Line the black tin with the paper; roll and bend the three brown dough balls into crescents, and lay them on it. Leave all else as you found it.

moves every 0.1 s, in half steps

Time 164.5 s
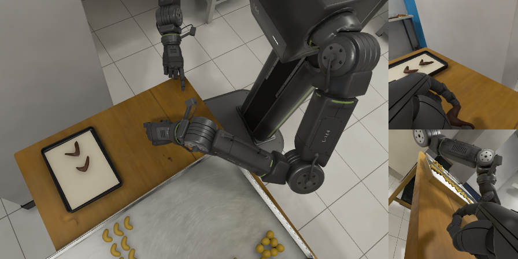C565 R505702386506591458513458410000t528566579i524592601m505534554r492532549l482531546e500645494 L488693338490584553598498522018t517482605i518440606m505463559r492466553l482467548e587675303

R502500501497500500500 L395498398494464498500
L392498398493460499500
L394498400493460499500
L395498401493462499500
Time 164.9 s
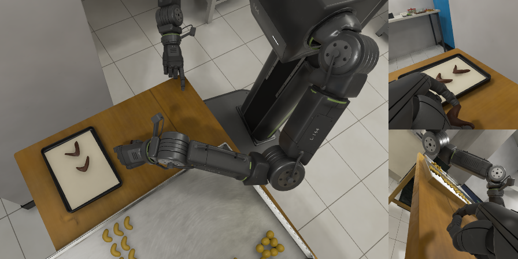C565 R505702386506590457513456411000t528566579i524592601m505534554r492532549l482531546e500645494 L469693320481586547590497542018t517482605i518440606m505463559r492466553l482467548e572672305

L401504406494466498500
L409512415496472499500
L426524430494482500500
L442532444496490502500
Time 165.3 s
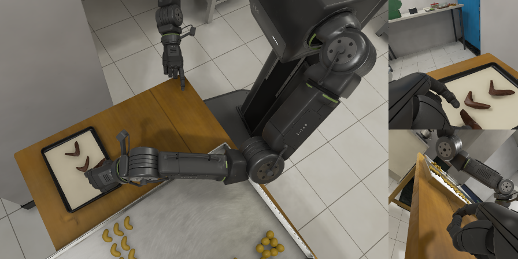C565 R505702386506590457513456411000t528566579i524592601m505534554r492532549l482531546e500645494 L452695305474587542582497557017t517481605i518441605m505463559r492466553l482467548e557666308

L462534461
L477530477
L491520489
hold
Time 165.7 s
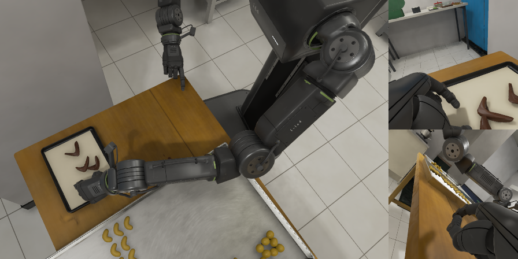C565 R505702386506590457513456411000t528566579i524592601m505534554r492532549l482531546e500644494 L446700299473587541581498558017t517481605i518441605m505463559r492466553l482467548e551663310

hold
hold
Lt500495500i500505500
hold
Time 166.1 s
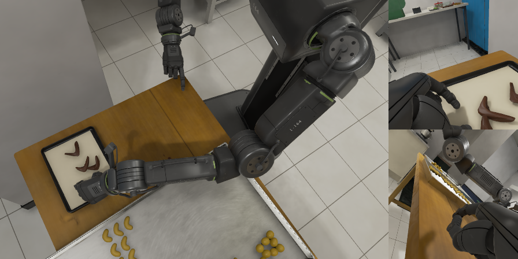C565 R505702386506590457513456411000t528566579i524592601m505534554r492532549l482531546e500644494 L446701299473587540581498558013t517479605i518443606m505463559r492466553l482467548e551663310

hold
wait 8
L503496500
hold
hold
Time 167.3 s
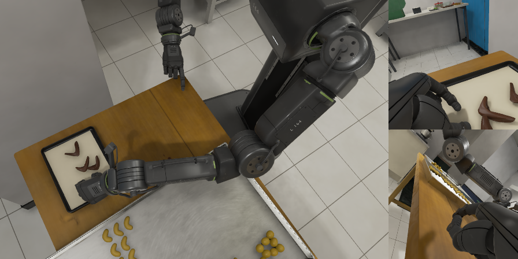C565 R505702386506590457513456411000t528566579i524592601m505534554r492532549l482531546e500645494 L446701299473587540581498558010t517477605i518446605m505463559r492466553l482467548e551663310

hold
L503490503
L505482507502502501500
L507476519503506503500
